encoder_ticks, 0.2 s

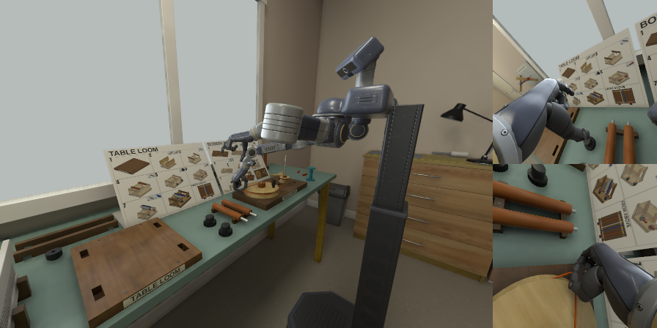R joints -22 76 -86 28 83 -57 -7, 550 176 53, -14 -21 -97, 54 80 -26, 0, tips 18 40 108, 19 51 108, 7 45 63, -10 43 55, -22 42 51. L joints 82 96 -83 131 39 -80 90, 460 340 300, 39 13 -91, -76 -51 -40, 57, tips 15 2 124, 15 -96 125, 6 -44 74, -10 -40 66, -22 -39 60. Torso joints 708. Base. Camera -133 910 438, 65 -73 -21, -75 -66 0
1801,2912,1066,2370,2989,1397,1972,0,18,40,108,19,51,108,7,45,63,-10,43,55,-22,42,51,2976,3144,1102,3534,2494,1142,3068,57,15,2,124,15,-96,125,6,-44,74,-10,-40,66,-22,-39,60,708,0,0,2048

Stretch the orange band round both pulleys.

1818,2916,1040,2352,2960,1412,2113,0,22,65,87,24,30,89,7,45,63,-11,42,56,-22,42,51,2974,3144,1100,3531,2492,1144,3068,57,15,2,125,15,-96,125,6,-44,74,-10,-40,66,-22,-39,60,708,0,0,2048
